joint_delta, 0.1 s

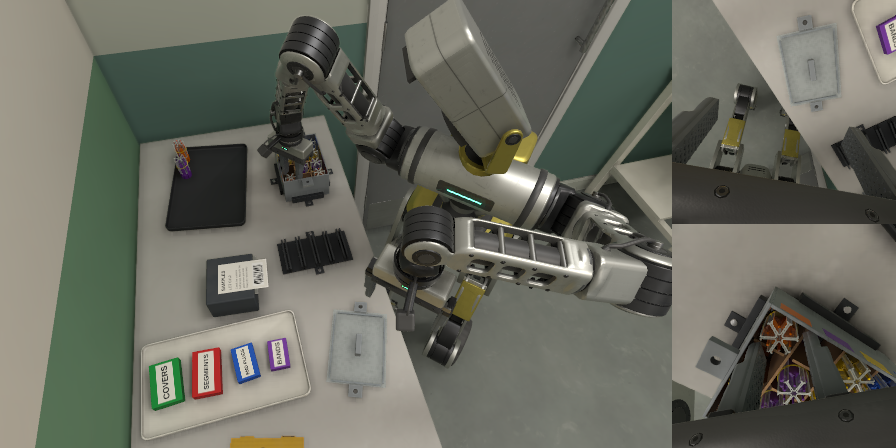R joints 155 16 97 141 56 32 -134, 92 -452 84, 5 0 -100, -1 -100 0, 35. L joints 127 10 -96 79 -54 97 -111, 404 -8 300, 0 0 -100, 0 -100 0, 110. Torso joints 330. Base. Camera 711 31 934, -51 -28 -81, -50 87 1

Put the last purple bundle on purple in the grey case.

R475464479479465564543511 L500499500499500500500500 B500500500
